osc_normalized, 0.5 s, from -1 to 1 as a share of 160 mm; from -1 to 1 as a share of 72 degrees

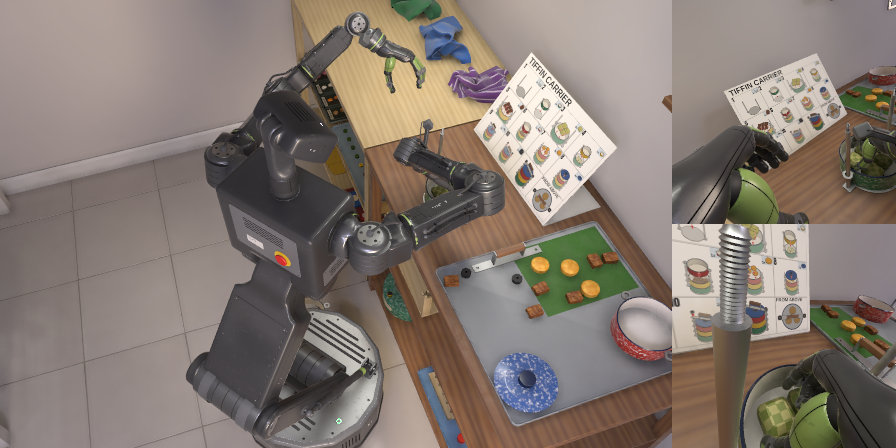R 531 -194 871, 41 -3 -91, 17 -98 11, 36, tips 15 11 124, 15 82 125, 6 43 74, -9 40 65, -22 39 59. L 607 40 1067, -23 -39 -89, -60 78 -19, 60, tips 15 -9 125, 21 -85 125, 4 -84 125, -12 -85 122, -27 -87 109. Base. Camera -630 -669 2286, 47 38 -80, 59 -81 -4

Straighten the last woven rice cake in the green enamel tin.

[-0.044, 0.017, 0.301, -0.015, 0.036, 0.144, 0.09, 0.000, -0.032, 0.000, 0.000, 0.028, 0.000, 0.000, 0.000, 0.000, 0.000, 0.000, 0.000, 0.000, 0.000, 0.000, 0.000, 0.000, 0.000, 0.000, 0.000, 0.000, -0.26, 0.000, 0.000, 0.000, 0.000, 0.000, 0.000, 0.000, 0.000, 0.000, 0.000, 0.000, 0.000, 0.000, 0.000, 0.000, 0.000, 0.000, 0.000]
